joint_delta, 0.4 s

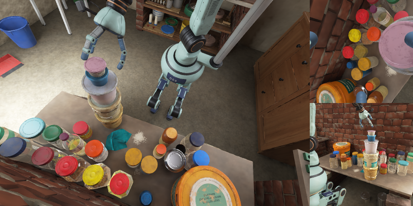R joints 43 -7 101 41 45 124, 470 -260 618, 65 -12 -75, -75 3 -66, 125, tips 0 -71 147, 61 35 147, -61 35 147. Torso joints 65. Base. Camera 765 11 977, -51 -8 -86, -37 92 13

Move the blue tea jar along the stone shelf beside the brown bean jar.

R388493562560360323501t500500500i500500500m500500500 B500500500
